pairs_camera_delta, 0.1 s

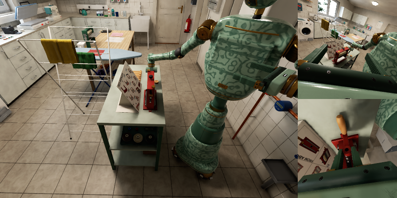R 24 -189 1380, 0 100 8, 100 0 0, 23. L 355 -104 515, -58 -47 66, 81 -43 40, 110. Base. Camera 834, 2 -77 -64

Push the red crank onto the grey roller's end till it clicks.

R: position x=-4 y=+0 z=-2 rotation rx=+0.1 ry=+0.0 rz=+0.0 grip=-23 | L: position x=+0 y=+0 z=+0
